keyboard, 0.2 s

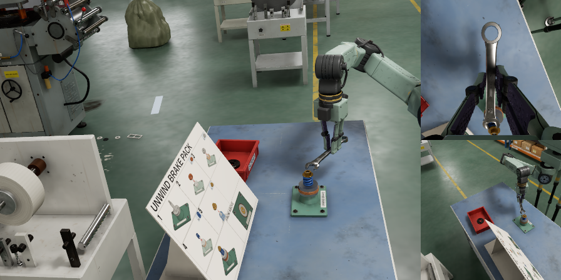R 272 712 1316, 0 100 0, 75 0 -67, 17. Base. Camera 830, -6 44 90, 99 13 0

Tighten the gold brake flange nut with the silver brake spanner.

> a2 s3 x17
